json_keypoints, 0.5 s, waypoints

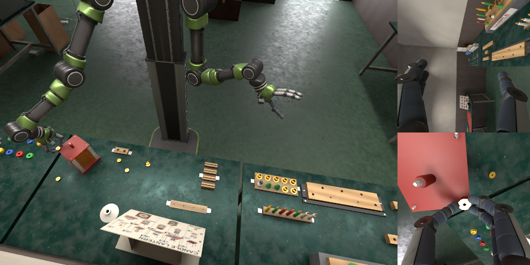R 503 -506 187, 1 -1 -100, 88 -47 1, 16, tips 0 -17 145, 12 16 146, -12 16 147. L 339 663 512, 49 86 -14, -8 -12 -99, 126, tips 0 75 145, 12 -74 147, -12 -74 147. Base. Camera 1005 312 1176, -58 -4 -81, -11 99 3
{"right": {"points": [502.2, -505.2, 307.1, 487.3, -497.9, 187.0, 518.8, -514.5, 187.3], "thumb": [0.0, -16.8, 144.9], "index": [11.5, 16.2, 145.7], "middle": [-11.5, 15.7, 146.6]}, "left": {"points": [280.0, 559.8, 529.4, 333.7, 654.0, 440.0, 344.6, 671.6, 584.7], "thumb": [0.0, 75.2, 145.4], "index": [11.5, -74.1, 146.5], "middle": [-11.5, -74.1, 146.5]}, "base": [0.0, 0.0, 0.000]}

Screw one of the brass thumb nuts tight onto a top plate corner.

{"right": {"points": [505.1, -504.7, 307.4, 505.4, -494.1, 187.4, 505.1, -515.2, 187.4], "thumb": [0.0, -11.9, 142.9], "index": [11.5, 14.4, 145.6], "middle": [-11.5, 11.6, 144.5]}, "left": {"points": [280.4, 560.4, 529.2, 334.0, 654.4, 439.7, 345.0, 672.3, 584.3]}, "base": [0.4, -0.6, 0.001]}
